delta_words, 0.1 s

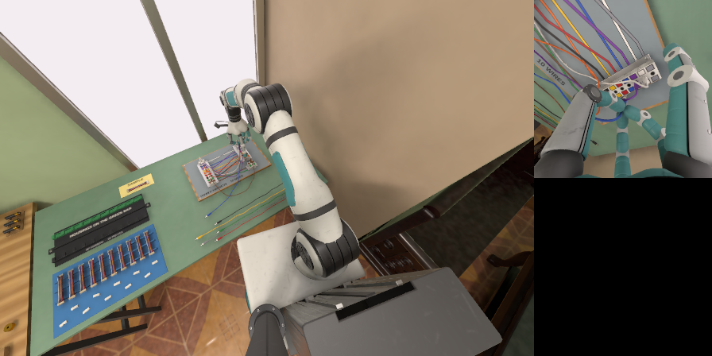R -135 744 673, 8 99 -11, 82 0 57, 2, tips 0 -9 133, 89 -29 145, 5 7 134, -6 7 133, -90 -30 145. Base. Camera 832, 0 85 52, 100 0 0

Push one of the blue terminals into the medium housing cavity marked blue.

R left 5 down 14 near 4 tipaway 0 close 2t500508494i501500499m495494494r506494495l499500500 B500500500
